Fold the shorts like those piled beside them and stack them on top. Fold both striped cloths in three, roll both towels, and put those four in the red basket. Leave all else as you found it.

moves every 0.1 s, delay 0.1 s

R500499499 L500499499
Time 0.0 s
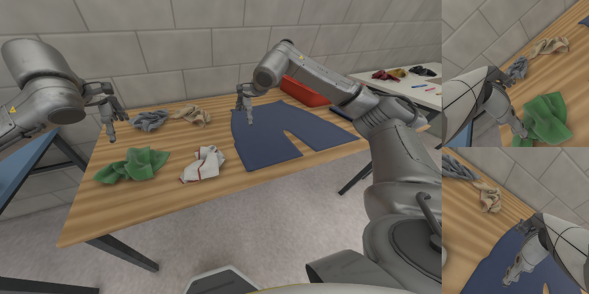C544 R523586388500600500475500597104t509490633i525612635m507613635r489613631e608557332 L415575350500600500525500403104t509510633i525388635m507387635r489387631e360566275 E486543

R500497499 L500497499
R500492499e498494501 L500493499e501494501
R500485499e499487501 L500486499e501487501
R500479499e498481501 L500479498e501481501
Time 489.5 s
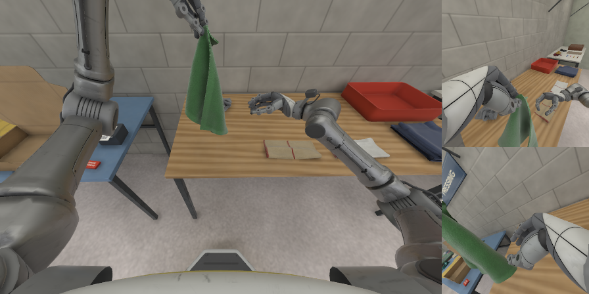C549 R530585373406534499498497600030t515528634i525574635m507574635r489574631e626605281 L485526375550585483447514416000t518453632i519436636m507439635r489445631e413563330 E500549

R501500500 L500502501501514507500t503473486
R501500501 L501502501501515508500t503473486e502478502
R501501501 L502502501502515508500t503473486e499475501
R500501500e499500502 L501502501502515508500t503473486e498473500
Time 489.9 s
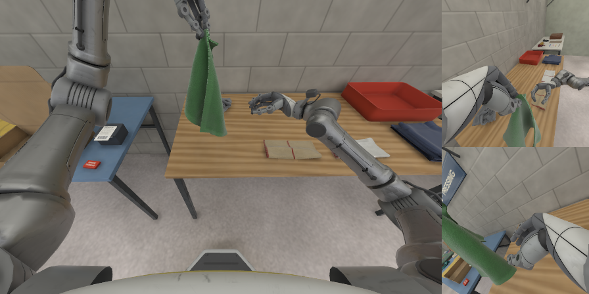C549 R531586374406534499497497600030t515528634i525574635m507574635r489574631e627605281 L485527376536590475429508430000t518453632i519436636m507440635r489445631e413555331 E500549

R500501500e501497502 L501502500502514507500t503473486e502476500
Re502495503 L500501500504514507500t503473486
R501500500500499500500 L500502499507513506500t503473486e503482501
R501500500 L501503499508513506500t503473486e500483499
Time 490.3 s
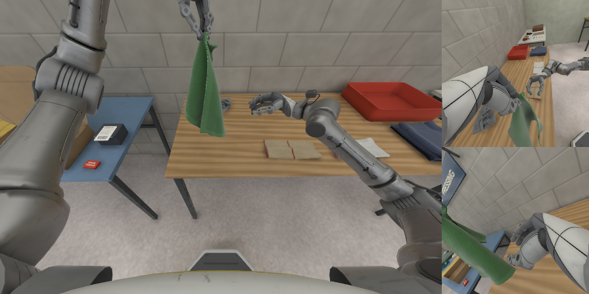C549 R531586374406534498497497600030t515528634i525574635m507574635r489574631e627604282 L485528376520594473416503446000t518453632i519436636m506440635r489445631e413545331 E500549

R501500500 L500502499509513506500t503473486
R500500500 L500503498508514506500t503473486
R501500501 L501503499508514506500t503473486e507488501
R501500501 L501503499508513506500t503473486e502485499
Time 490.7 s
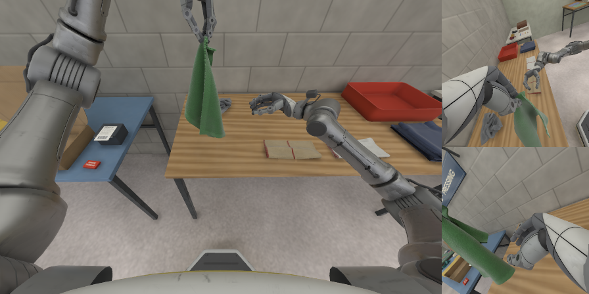C549 R532587375406534498496497600030t515528634i525574635m507574635r489574631e628603282 L485530377508598481407500464000t518453632i519436636m506440635r489445631e414540331 E500549

R500501500 L500502498508513506500t503473486
R500501499 L500502498508513507500t503473486
R500501500 L501503498508513507500t503473486e505489499
R501500501500499500500 L501503499508514506500t503473486e502486498
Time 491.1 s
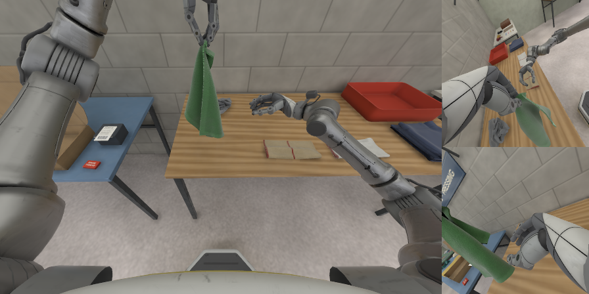C549 R532588375406534498496497600030t515528634i525574635m507574635r489574631e628603282 L486532377496600492402494481000t518453632i519436636m506440635r489445631e415535331 E500549

L499502498508514506500t503473486
R500500500 L499503498508513506500t503473486e503489499
L500503498508513506500t503473486e502488498
R501500500 L500503498508514506500t503473486
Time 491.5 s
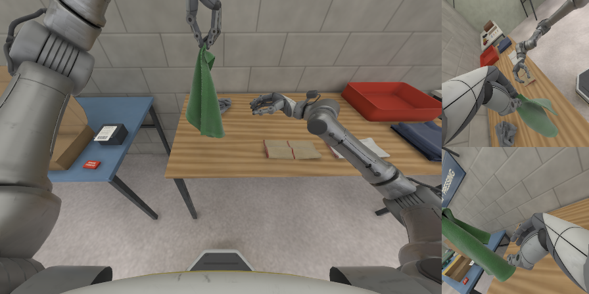C549 R533588376406534497496497600030t515528634i525574635m507574635r489574631e628602282 L485534378486599506401486499000t518453632i519436636m506440635r489445631e415530330 E500549

R501500500 L500503498508514506500t503473486
L500504498508513506500t503473486
R500501500 L499503498507513506500t503473486e502492499
R500501501 L499502498507514507500t503473486e501487497
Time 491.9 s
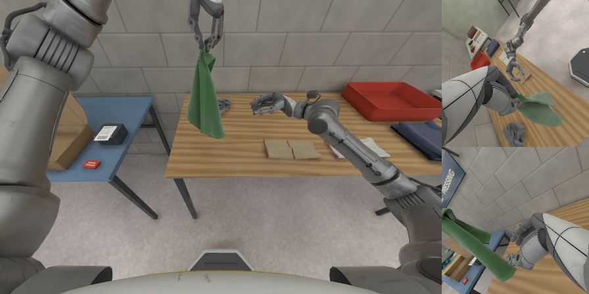C549 R533588376406534497496497600030t515528634i525574635m507574635r489574631e629602282 L486535378480596520404477516000t518453632i519436636m506440635r489445631e416528330 E500549

L499501498507515507500t503473486
R499500500501499500500 L499502498507515506500t503473486
R498501501 L499502499507515506500t503473486e501492498
R498501501 L498502499507515506500t503473486e498489496
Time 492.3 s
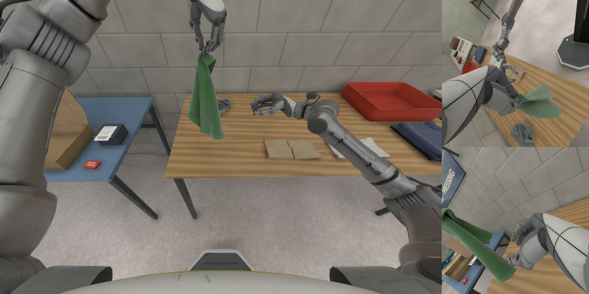C549 R534589377406534496495497600030t515528634i525574635m507574635r489574631e628602282 L486536379477591534412466533000t518453632i519436636m506440635r489445631e416525329 E500549

R498500500 L498500498507515506500t503473486
R499500500 L499501498507515506500t503473486
R499501501 L499501498507515506500t503473486e502498500
R499501501500499499500 L499502499507515507500t503473486e499493497
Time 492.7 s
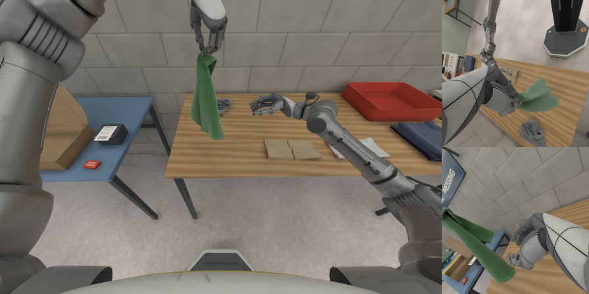C549 R533590378406534496495497600030t515528634i525574635m507574635r489574631e628602282 L486537379478585548424454547000t518453632i519436636m506440635r489445631e416522328 E500549

R499501500 L498501499507515507500t503473486e498490496
R499500500 L498501498507515506500t503473486
R499500500500500500500 L498501498507515506500t503473486
R499500501 L498502499507515506500t503473486
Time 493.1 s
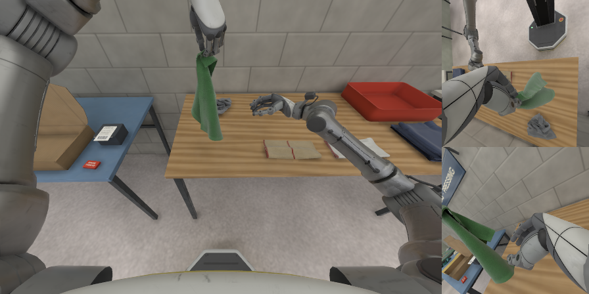C549 R533591378406534495494497600030t515528634i525574635m507574635r489574631e628601283 L486538380482578560441443556000t518453632i519436636m506440635r489445631e414519327 E500549

R499501501 L498502500506513506500t503473486
L498501499504508503500t503473486
Lt503473486
L499499498500500500500t503473486
